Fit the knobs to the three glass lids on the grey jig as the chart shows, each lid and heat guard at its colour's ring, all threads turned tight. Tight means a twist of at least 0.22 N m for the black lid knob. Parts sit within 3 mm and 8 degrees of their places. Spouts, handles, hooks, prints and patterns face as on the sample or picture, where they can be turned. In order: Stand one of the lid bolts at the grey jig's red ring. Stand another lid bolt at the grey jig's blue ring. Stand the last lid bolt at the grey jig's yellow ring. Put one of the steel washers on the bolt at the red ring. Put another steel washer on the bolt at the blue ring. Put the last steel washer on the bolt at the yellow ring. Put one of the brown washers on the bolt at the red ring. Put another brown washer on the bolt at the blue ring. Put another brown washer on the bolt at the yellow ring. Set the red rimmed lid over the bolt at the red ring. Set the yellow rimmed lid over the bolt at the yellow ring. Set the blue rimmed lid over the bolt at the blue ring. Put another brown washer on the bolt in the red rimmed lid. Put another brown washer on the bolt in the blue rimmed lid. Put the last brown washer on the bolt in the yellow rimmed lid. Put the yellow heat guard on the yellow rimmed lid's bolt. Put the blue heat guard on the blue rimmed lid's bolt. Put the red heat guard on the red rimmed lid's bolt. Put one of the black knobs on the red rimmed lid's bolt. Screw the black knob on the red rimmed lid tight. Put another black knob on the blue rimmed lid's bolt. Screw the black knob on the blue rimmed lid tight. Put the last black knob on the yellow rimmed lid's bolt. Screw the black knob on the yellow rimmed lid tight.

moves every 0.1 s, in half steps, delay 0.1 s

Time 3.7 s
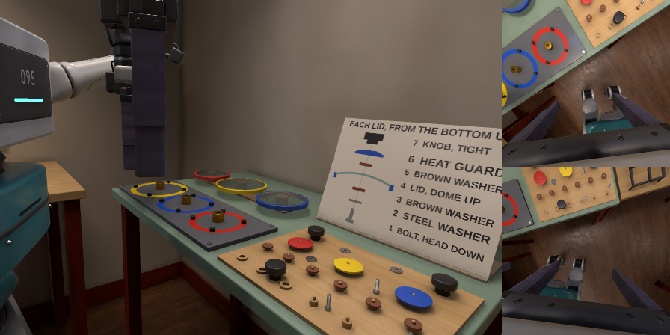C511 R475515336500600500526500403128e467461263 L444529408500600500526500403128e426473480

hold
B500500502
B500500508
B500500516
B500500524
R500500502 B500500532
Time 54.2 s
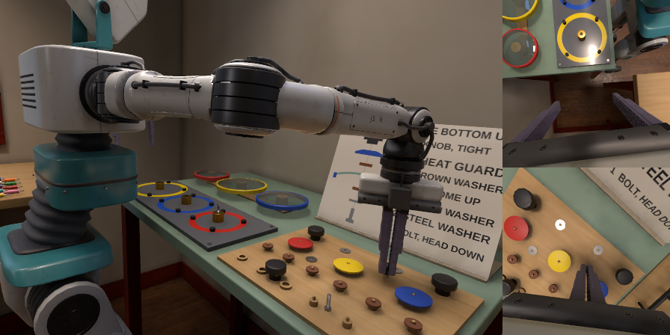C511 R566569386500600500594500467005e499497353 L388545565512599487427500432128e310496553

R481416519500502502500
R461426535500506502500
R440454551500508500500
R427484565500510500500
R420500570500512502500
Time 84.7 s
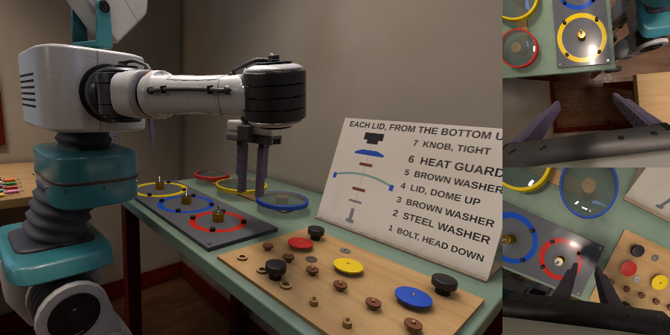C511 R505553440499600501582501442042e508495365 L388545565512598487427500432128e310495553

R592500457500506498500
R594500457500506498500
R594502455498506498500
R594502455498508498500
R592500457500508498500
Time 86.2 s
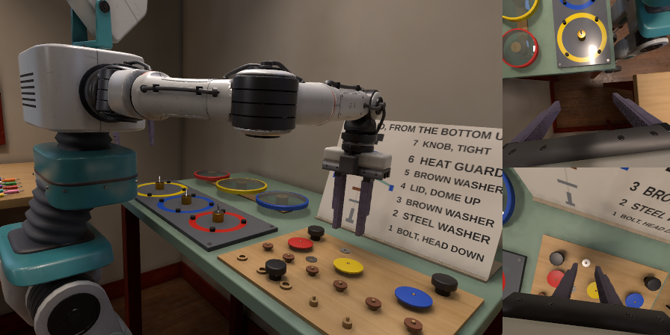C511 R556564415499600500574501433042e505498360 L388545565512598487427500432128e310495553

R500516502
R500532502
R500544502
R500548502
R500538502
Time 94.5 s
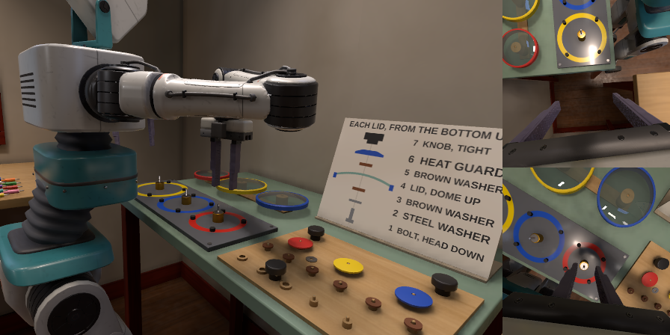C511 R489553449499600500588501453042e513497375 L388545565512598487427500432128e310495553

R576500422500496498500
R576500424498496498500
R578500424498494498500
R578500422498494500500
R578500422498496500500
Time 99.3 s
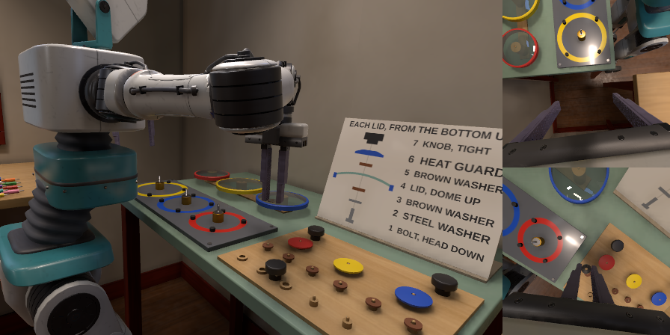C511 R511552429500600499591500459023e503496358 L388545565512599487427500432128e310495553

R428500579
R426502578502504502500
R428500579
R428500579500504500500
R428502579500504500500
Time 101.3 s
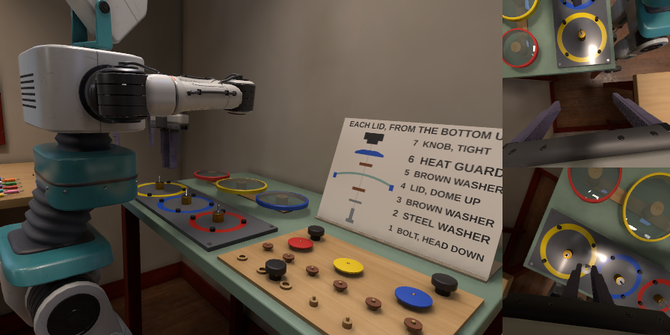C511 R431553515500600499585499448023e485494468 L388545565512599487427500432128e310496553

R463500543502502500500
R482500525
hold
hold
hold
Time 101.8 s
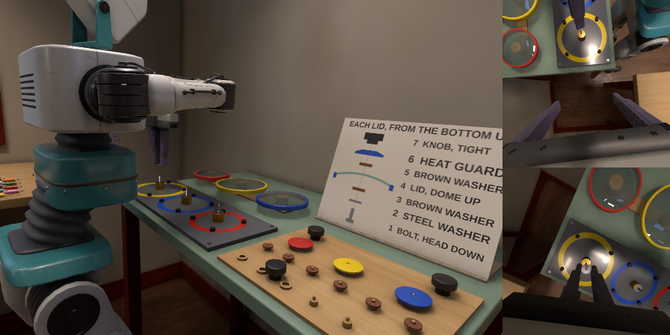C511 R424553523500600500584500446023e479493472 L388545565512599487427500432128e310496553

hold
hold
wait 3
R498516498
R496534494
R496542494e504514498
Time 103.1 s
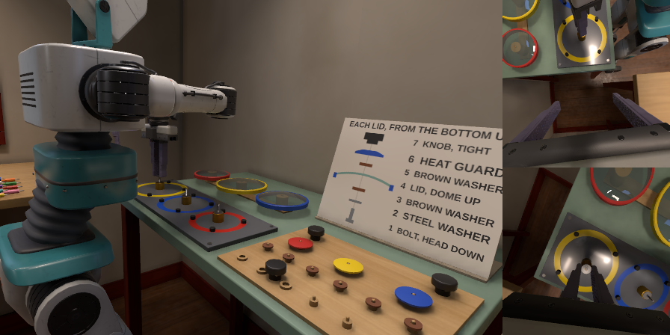C511 R423564522500600500585500447023e480498472 L388545565512598487427500432128e310495553

R500524500
R500518500
R500512500
hold
hold
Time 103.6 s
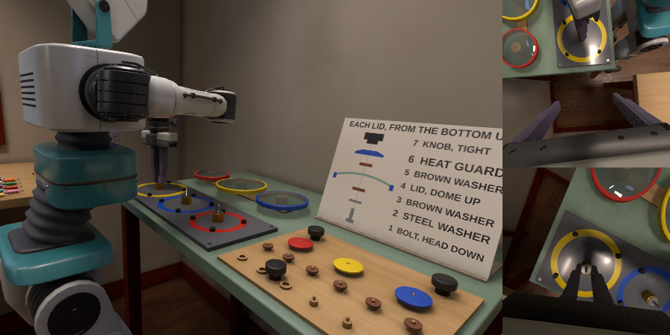C511 R423569522500600500585500447023e479501472 L388545565512598487427500432128e310495553

R500500500500500500513
hold
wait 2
R500496500
R500478500
R502456498500500500504
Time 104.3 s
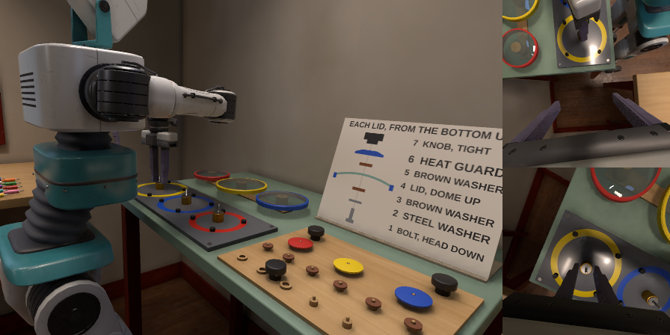C511 R423568522500600500585500447036e480500472 L388545565512598487427500432128e310495553

R511434487
R524424470
R544446445500502500500
R560478426e572490445
R569496417500502500500e578494432
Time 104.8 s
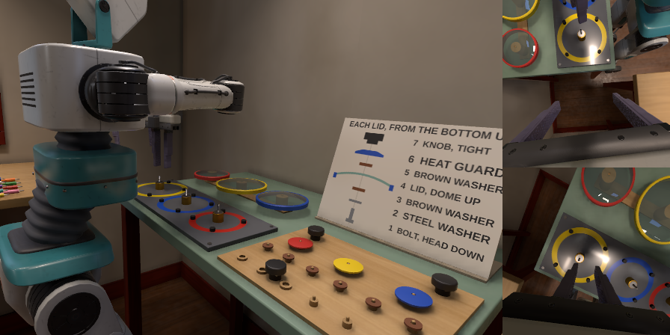C511 R429553515500600500584500446040e487494467 L388545565512598487427500432128e310495553

R569502415498502500500 Le500504500
R569502415498502500500
R569500415498504500500
R569504415
R567502415498502500500
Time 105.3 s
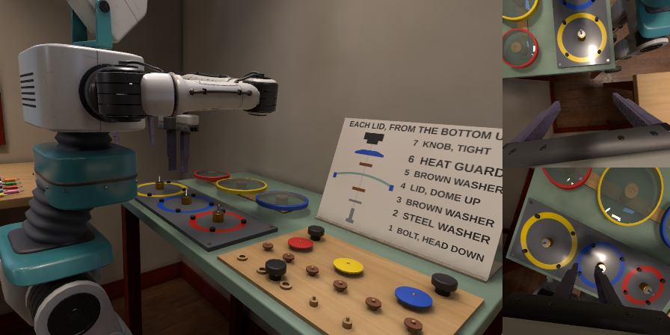C511 R448553492500600501583501444040e507494446 L388545565512598487427500432128e310495553

R567502415498502500500
R569502415498502500500
R569500415496502500500
R569500415496502500500
R569502417498504500500
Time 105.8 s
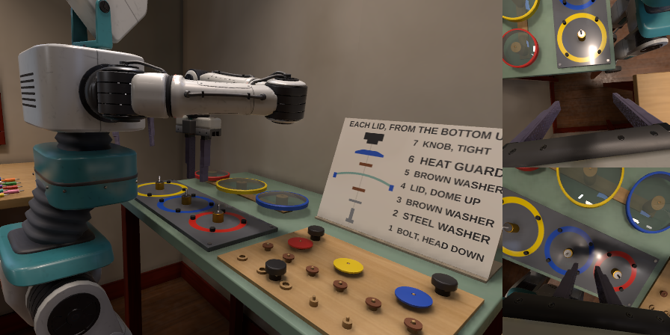C511 R468553467499600501582501442040e519496408 L388545565512598487427500432128e310495553

R569500417
R569500415
R569500415498502500500
R567500417498504500500
R569500417
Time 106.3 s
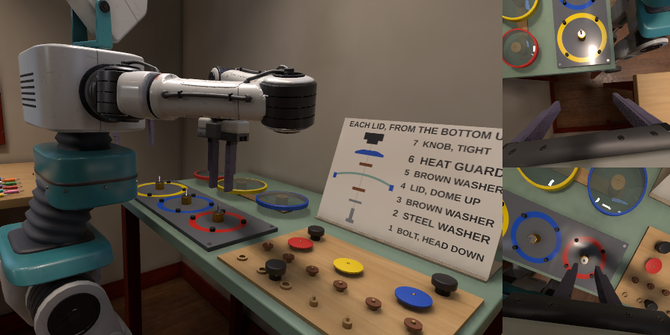C511 R485553446499600501580501441040e514497377 L388545565512598487427500432128e310495553

R569500417498502498500
R569500415498502498500
R569500415498504498500
R569500417
R569500417
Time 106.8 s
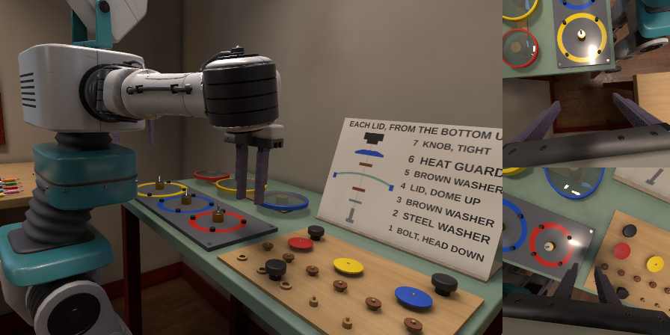C511 R504553423499600501579501438040e495495349 L388545565512598487427500432128e310495553

R569500417500502500500e449498460
R569500417500504500500e454504466
R569500417
R567500417498502498500
R567502417
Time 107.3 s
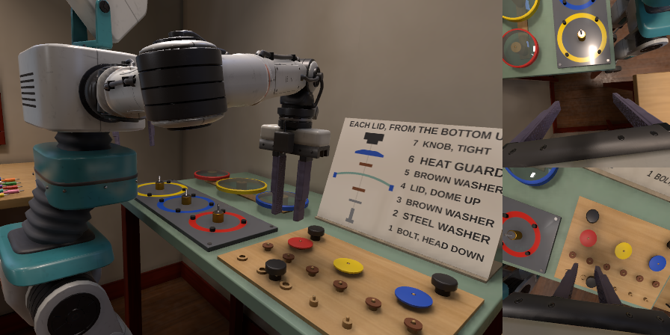C511 R523553401499600501577502436040e481494338 L388545565512598487427500432128e310495553

R569500417498502498500
R569500417
R569500417498502498500
R571500417498504498500e513506507
R570500419
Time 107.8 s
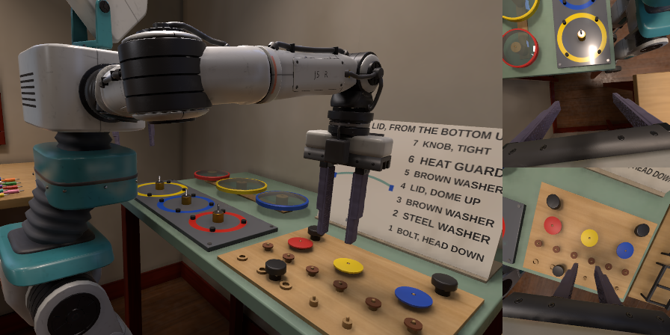C511 R541553377499600501576501435040e479493337 L388545565512598487427500432128e310495553

R568500419498502500500
R568504421498502498500
R564514427498502498500
R542538451
R519558481
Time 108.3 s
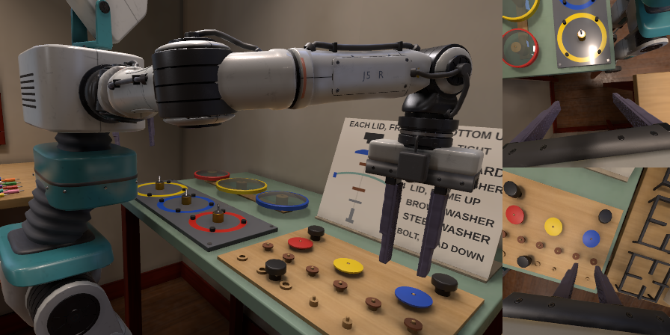C511 R559554355499600501574501433040e486494342 L388545565512598487427500432128e310496553

R508548497
R504526500
R502510502
R500504502
hold
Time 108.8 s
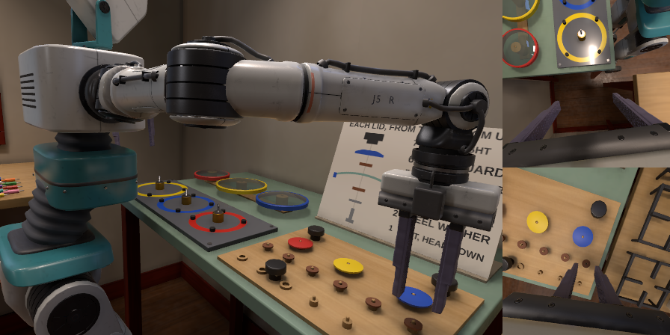C511 R562564352499600500574500433040e488495343 L388545565512598487427500432128e310496553

hold
R500512500
R500526500
R500534502
R500536502
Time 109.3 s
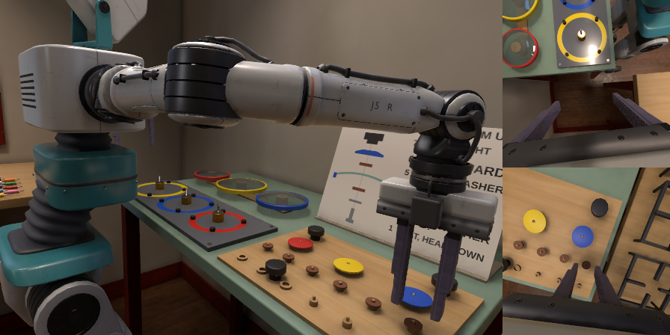C511 R562568353500600500574500433040e488495343 L388545565512598487427500432128e310496553

R500530502
R500520500
R500510500
hold
hold
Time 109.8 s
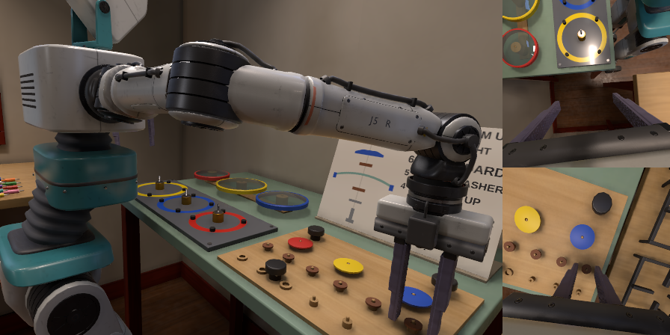C511 R562574353500600500574500433040e488495343 L388545565512598487427500432128e310496553

R500500500500500500480
hold
hold
hold
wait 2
R500488500500500500496
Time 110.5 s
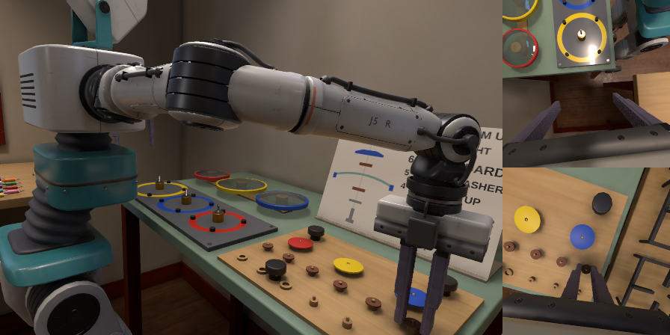C511 R562574353500600500574500433023e488495343 L388545565512598487427500432128e310496553

R500470500
R500444500
R498422504
R484416519
R469426540500498500500e485502487
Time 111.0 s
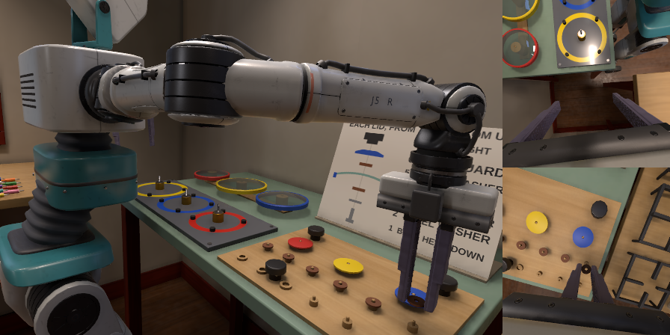C511 R561560354500600500574500433023e487494342 L388545565512599487427500432128e310496553

R451454560
R440484574500496502500
R436500581502494502500
R433504585
R433504583502496502500
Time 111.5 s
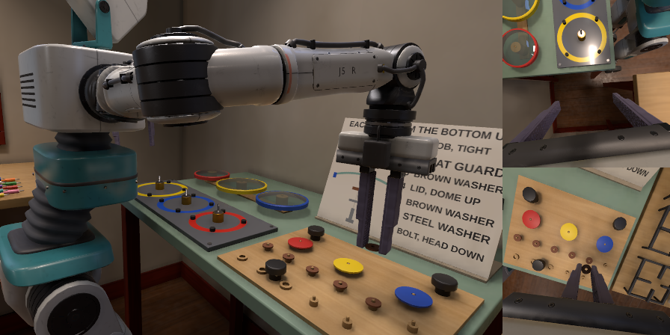C511 R547552372501600499576499435023e480493337 L388545565512599487427500432128e310495553

R433502583e494504496
R433502583502496502500e504506502
R433504585502494502500e510506505
R431504585
R433502583502496502500
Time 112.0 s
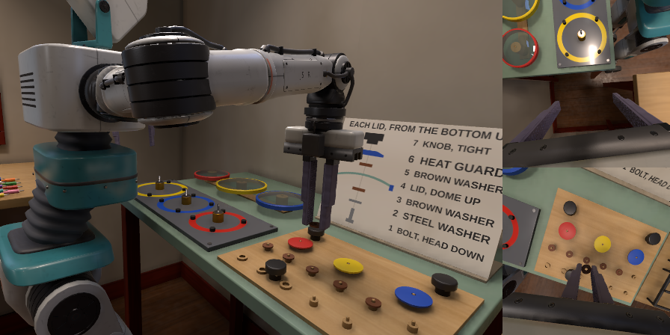C511 R531552392501600499579499438023e480494337 L388545565512599487427500432128e310495553

R435504583502496502500
R435504583502496502500
R433502583502496502500
R434502581502494502500
R434502581
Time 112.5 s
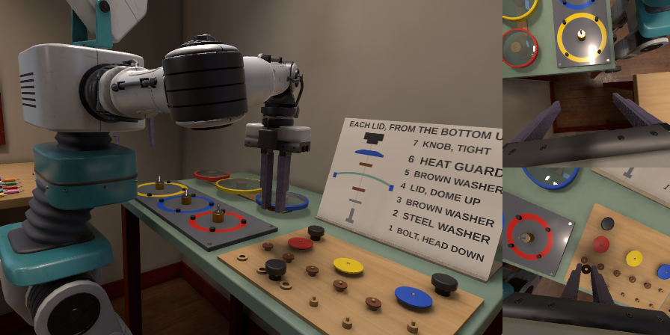C511 R511553417500600500581500441023e492495346 L388545565512599487427500432128e310495553

R435502583500496502500
R435502583500496502500
R436500581502496502500
R436500579502496500500e559502597
R438502577502496500500e552498604
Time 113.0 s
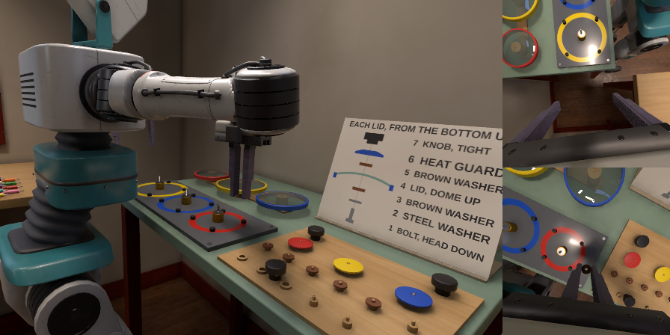C511 R494553437500600500583500445023e507497364 L388545565512599487427500432128e310495553

R451502564
R465500543500498502500
R482498521
R496500506
R500500502502500500500
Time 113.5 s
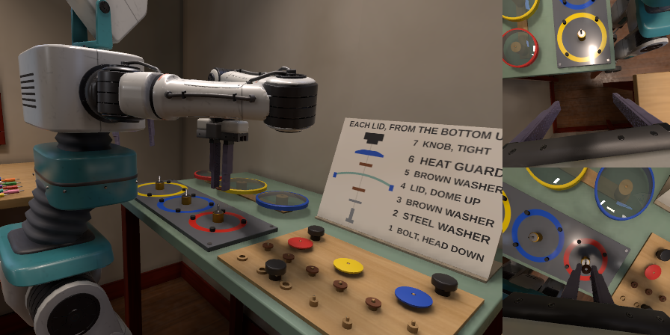C511 R483553451500600499585500447023e516497385 L388545565512599487427500432128e310495553

hold
hold
hold
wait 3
R498516496
R496532494
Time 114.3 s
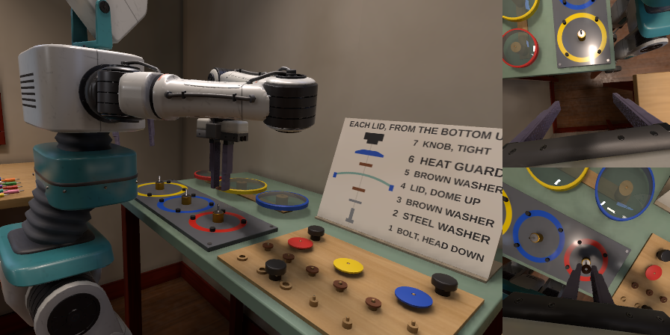C511 R483554451500600500585500447023e516497385 L388545565512598487427500432128e310495553

R496540496
R498540498
R498530498
R498520498
R500520500
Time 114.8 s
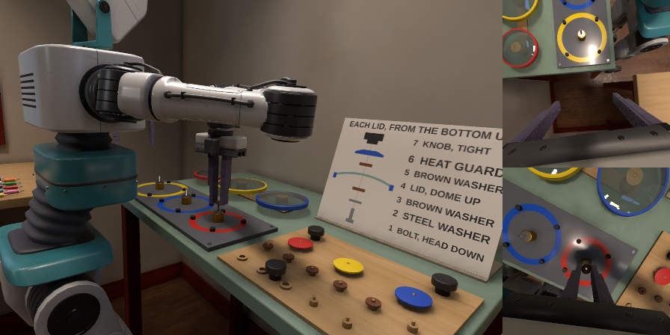C511 R482563450500600500585500447023e516502383 L388545565512598487427500432128e310495553

R500522500
R500522500
R500518500
R500510500
hold
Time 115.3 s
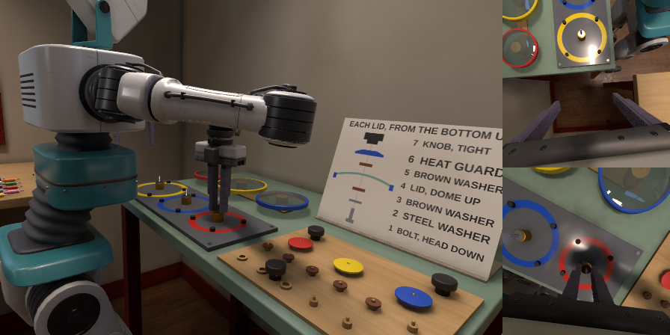C511 R482568450499600500585500447023e515504383 L388545565512598487427500432128e310495553

hold
R500502500500500500513
hold
hold
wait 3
R500492500
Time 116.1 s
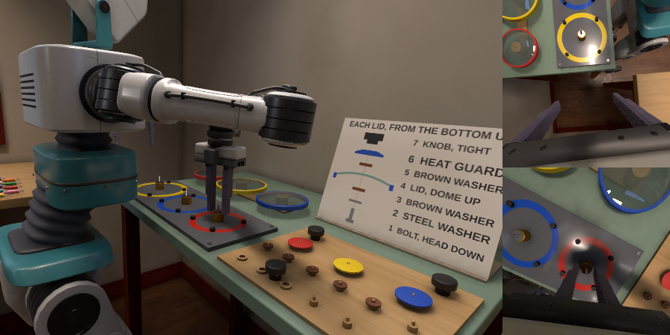C511 R482569450500600500585500447036e515504383 L388545565512598487427500432128e310495553

R500472500
R504452496500500500504
R515432483
R529430464500502500500
R547456441500504500500
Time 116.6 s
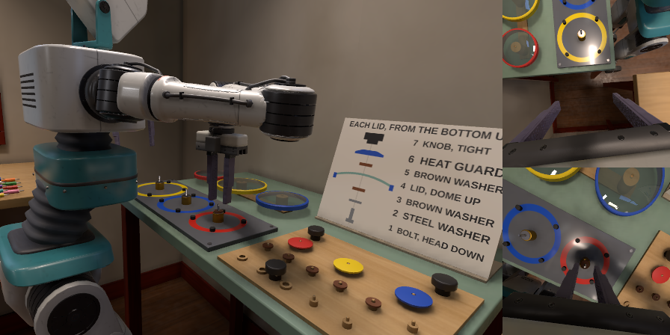C511 R483559449500600500585500447036e515500381 L388545565512598487427500432128e310495553

R560484424500504500500
R567498417498506500500
R569500417498506500500
R569500417498504500500
R567500417500504500500
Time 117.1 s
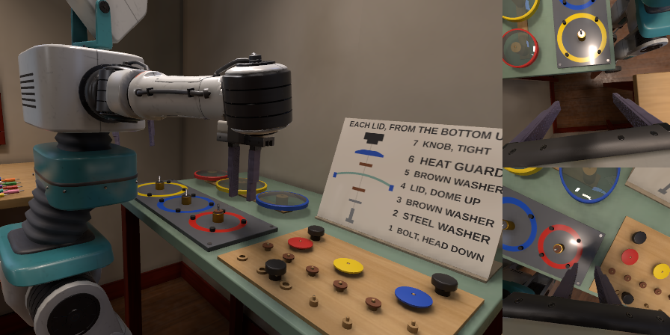C511 R501553427499600501582501442040e497496350 L388545565512598487427500432128e310495553

R567500417500504498500
R569500417498504498500e447496456
R569500417498506498500e456502469
R568500419498506500500
R567500417498504500500
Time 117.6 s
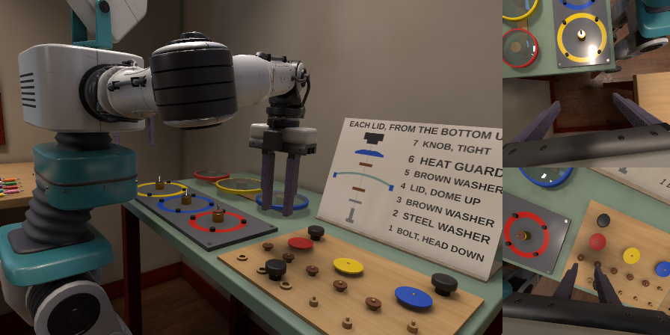C511 R518553406499600501579501439040e484494340 L388545565512598487427500432128e310495553

R567502417498504498500
R567500417498504498500
R566500419498504498500
R568500419500506498500
R568502419500506498500e510506505
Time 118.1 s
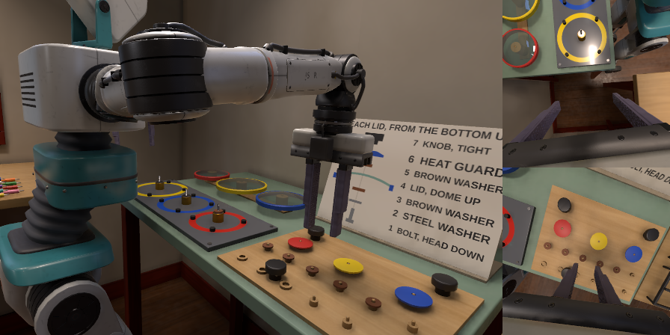C511 R538553381499600501576501436040e479493337 L388545565512598487427500432128e310495553

R566506421498504498500
R557518432498504500500
R535544461
R515558485
R504544498
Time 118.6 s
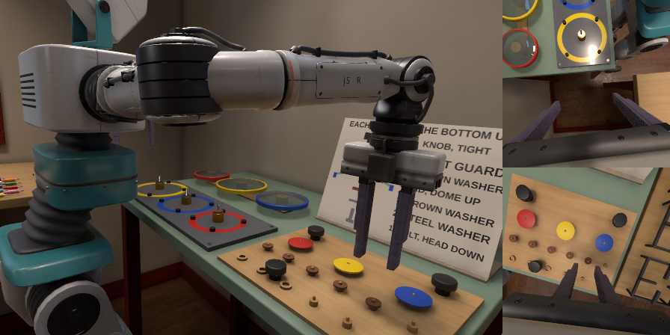C511 R552560365498600501574502433040e482494339 L388545565512598487427500432128e310495553

R502522502
R500508502
hold
hold
R500512502
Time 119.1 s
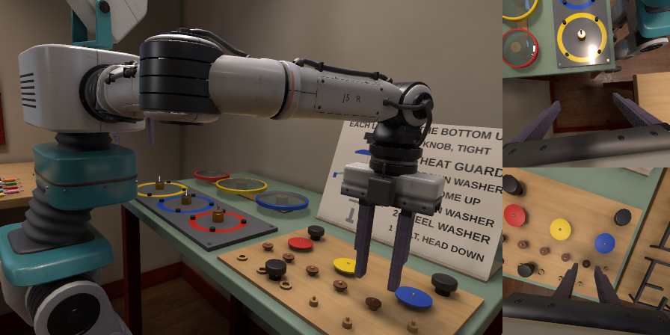C511 R552564365499600500574501433040e482494339 L388545565512598487427500432128e310495553

R502526502
R502536502
R500538500
R500530500
R500520500
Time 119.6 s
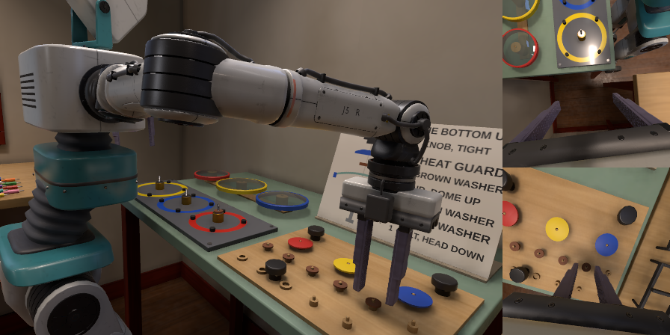C511 R552571365499600500574501433040e483494339 L388545565512598487427500432128e310495553

hold
hold
R500500500
R500500500500500498480
hold
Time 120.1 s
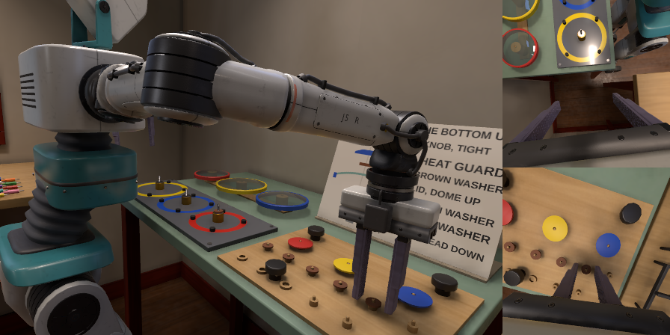C511 R552574365499600500574501433040e483494339 L388545565512598487427500432128e310495553

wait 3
R500502500
R500502500500500500496
hold
hold
R500488500
R500470500
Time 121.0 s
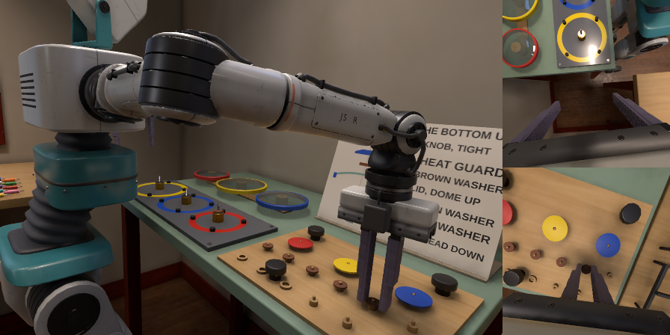C511 R552573365500600500574500433023e483494339 L388545565512598487427500432128e310495553

R500440502
R496418506
R482416523e494506496
R465428543500498502500
R449456562
